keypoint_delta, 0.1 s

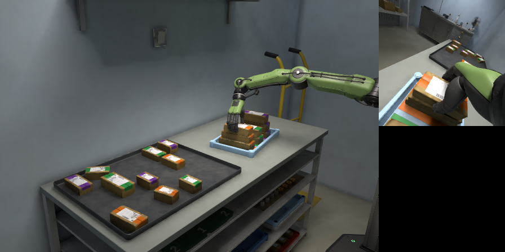R 257 570 1562, 14 98 -11, -54 -2 -84, 58, tips 15 11 125, 21 84 126, 4 84 125, -13 84 122. Base. Camera 1438, 1 34 94, 100 -2 0

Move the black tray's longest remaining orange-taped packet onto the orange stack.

R500503500491499488507499513t500517499i500490499m500495499r500498500
